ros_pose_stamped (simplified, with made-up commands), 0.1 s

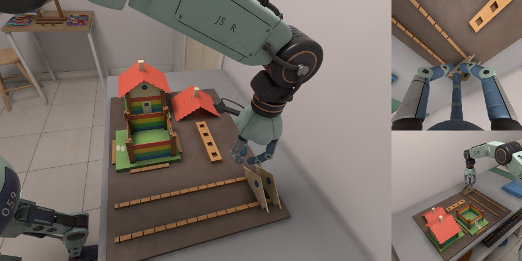R 635 -85 947, -1 0 -100, 96 29 -1, 14, tips 0 -15 147, 13 8 146, -13 7 147. Base. Camera 409 -334 1320, 25 67 -70, 96 -27 8
pose: {position: {x: 0.6350, y: -0.0852, z: 0.9465}, orientation: {x: -0.594, y: -0.805, z: 0.002, w: 0.004}}
gripper: {position: 0.0137}
thumb: {thumb_x: 0.0000, thumb_y: -0.0153, thumb_z: 0.1465}
index: {index_x: 0.0126, index_y: 0.0077, index_z: 0.1464}
middle: {middle_x: -0.0126, middle_y: 0.0072, middle_z: 0.1466}
base: {forward: 0.0000, left: 0.0000, turn_left: 0.000}

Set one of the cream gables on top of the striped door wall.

pose: {position: {x: 0.6728, y: -0.1074, z: 0.9290}, orientation: {x: -0.679, y: -0.734, z: 0.000, w: 0.000}}
gripper: {position: 0.0138}
thumb: {thumb_x: 0.0000, thumb_y: -0.0146, thumb_z: 0.1466}
index: {index_x: 0.0127, index_y: 0.0077, index_z: 0.1464}
middle: {middle_x: -0.0127, middle_y: 0.0072, middle_z: 0.1467}
